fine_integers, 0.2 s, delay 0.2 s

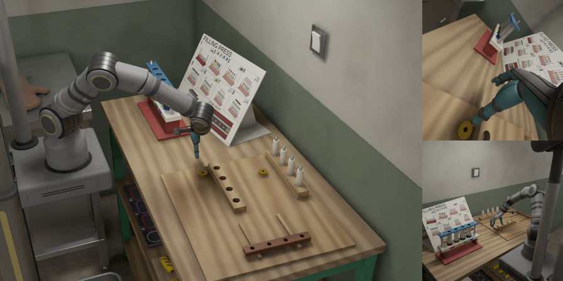R 469 -79 89, 0 1 -100, 29 96 1, 80, tips 13 -8 104, 18 84 106, 3 85 105. Base. Camera -38 -1507 1085, 31 78 -54, 93 -37 0
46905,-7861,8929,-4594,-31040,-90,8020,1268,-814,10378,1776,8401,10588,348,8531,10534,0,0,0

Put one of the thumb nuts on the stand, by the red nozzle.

47077,-13041,5016,-1767,-31287,29,5265,1261,468,10417,1774,7076,10533,348,6940,10533,-9,12,-1
